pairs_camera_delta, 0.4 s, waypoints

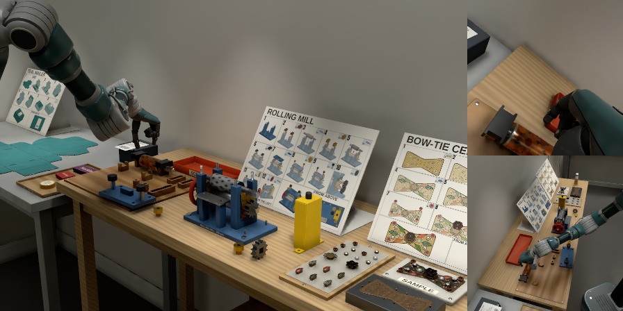R -304 -43 2004, -1 96 29, 71 -20 67, 35, tips 15 12 124, 15 81 125, 6 44 74, -10 40 66, -21 39 59. Base. Camera 648, 0 -96 -29

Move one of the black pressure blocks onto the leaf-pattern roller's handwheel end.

position x=-31 y=-1 z=+47 rotation rx=+0.3 ry=+0.0 rz=+0.0 grip=-1 thumb thumb_x=+0 thumb_y=+0 thumb_z=+0 index index_x=+0 index_y=+0 index_z=+0 middle middle_x=+0 middle_y=+0 middle_z=+0 ring ring_x=+0 ring_y=+0 ring_z=+0 little little_x=+0 little_y=+0 little_z=+0 | base forward=+0 left=+0 turn_left=+0.0
